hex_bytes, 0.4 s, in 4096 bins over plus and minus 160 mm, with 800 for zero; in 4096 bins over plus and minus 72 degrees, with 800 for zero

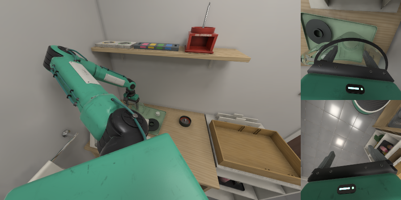R 500 530 -289, 0 100 0, -37 0 93, 110. L -151 570 624, -1 100 0, -92 -1 38, 83. Base. Head 68 39. Camera 749, 0 63 78, 100 0 0

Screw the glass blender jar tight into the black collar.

7FA80180280080080000066C344749803804545296800800800800800
